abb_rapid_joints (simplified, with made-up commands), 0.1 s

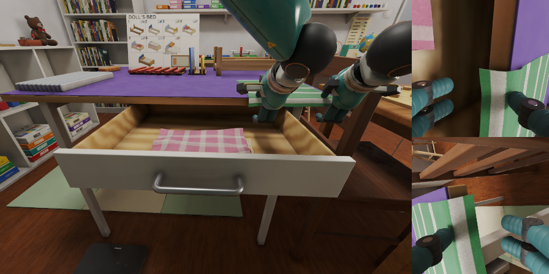R joints 93 73 -87 107 21 -59 -80, 657 -303 766, 77 -17 -61, -60 12 -79, 46, tips 0 -35 146, 12 28 147, -12 28 147. L joints 126 7 -118 68 -129 60 116, 655 -123 765, 80 2 -60, 60 1 80, 52, tips 0 35 146, 12 -34 147, -12 -34 147. Torso joints 368. Base. Head 3 29. Camera 183 5 917, 88 4 -48, 5 -100 0
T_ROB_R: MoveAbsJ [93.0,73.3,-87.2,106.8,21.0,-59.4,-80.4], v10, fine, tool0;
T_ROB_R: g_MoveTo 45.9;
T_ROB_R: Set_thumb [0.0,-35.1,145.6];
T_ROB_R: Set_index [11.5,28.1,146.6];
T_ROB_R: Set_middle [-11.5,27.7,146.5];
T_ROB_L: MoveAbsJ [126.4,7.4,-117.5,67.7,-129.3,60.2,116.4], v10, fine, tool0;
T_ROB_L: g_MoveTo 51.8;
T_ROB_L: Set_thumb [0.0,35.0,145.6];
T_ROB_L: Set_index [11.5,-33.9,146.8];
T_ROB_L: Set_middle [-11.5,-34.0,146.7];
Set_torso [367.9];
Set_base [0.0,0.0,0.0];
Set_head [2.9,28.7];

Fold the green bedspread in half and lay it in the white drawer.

T_ROB_R: MoveAbsJ [93.0,73.2,-87.3,106.6,21.2,-59.2,-80.6], v20, fine, tool0;
T_ROB_R: g_MoveTo 46.7;
T_ROB_R: Set_thumb [0.0,-32.8,145.4];
T_ROB_R: Set_index [11.5,31.4,146.3];
T_ROB_R: Set_middle [-11.5,31.4,146.2];
T_ROB_L: MoveAbsJ [126.1,7.3,-117.5,67.3,-129.0,59.9,115.9], v30, fine, tool0;
T_ROB_L: g_MoveTo 36.4;
T_ROB_L: Set_thumb [0.0,30.4,144.7];
T_ROB_L: Set_index [11.5,-34.0,146.7];
T_ROB_L: Set_middle [-11.5,-34.1,146.7];
Set_base [0.0,-0.1,0.0];
Set_head [2.9,28.5];
